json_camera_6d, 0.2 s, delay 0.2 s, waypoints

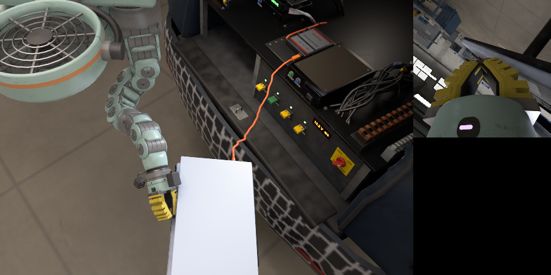R -103 206 864, 25 96 -10, 47 -3 88, 0. Camera 866, 0 -57 -82
{"arm": {"position": [-0.103, 0.206, 0.864], "rotation": [-0.845, 0.266, 0.464, 0.475, -0.027, 0.880], "gripper": 0.000}}

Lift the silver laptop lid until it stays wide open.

{"arm": {"position": [-0.098, 0.204, 0.862], "rotation": [-0.844, 0.266, 0.465, 0.475, -0.029, 0.879], "gripper": 0.000}}
